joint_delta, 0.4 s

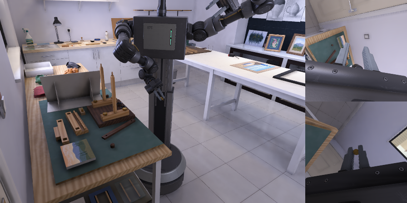R joints 81 -13 -134 126 -70 -91 -134, 372 60 218, 62 61 -50, -37 78 50, 13. L joints 150 60 -117 108 -41 25 0, 553 281 717, 60 -62 -50, 1 -62 78, 34. Torso joints 920. Base. Camera 1503 194 736, -89 -15 -43, -17 98 1

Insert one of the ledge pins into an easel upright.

R499503503502501499495488 L500500500501500499501500 B500500353
